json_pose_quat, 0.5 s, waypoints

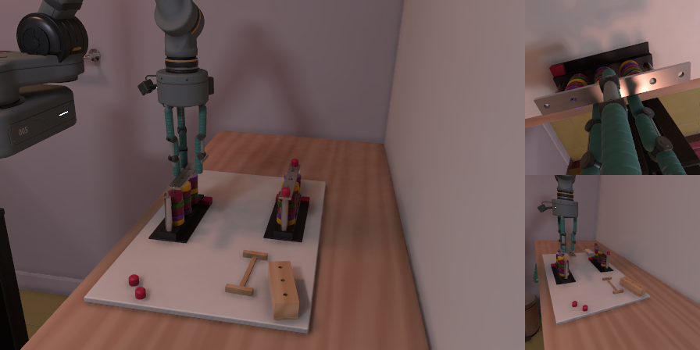R 419 120 147, 1 0 -100, 50 -87 1, 38. Base. Camera 722 -754 504, -15 91 -38, 98 17 3
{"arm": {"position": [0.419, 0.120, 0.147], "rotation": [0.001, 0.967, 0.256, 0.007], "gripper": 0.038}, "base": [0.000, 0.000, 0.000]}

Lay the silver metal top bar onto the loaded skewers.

{"arm": {"position": [0.405, 0.134, 0.149], "rotation": [-0.001, 0.966, 0.257, 0.004], "gripper": 0.000}}
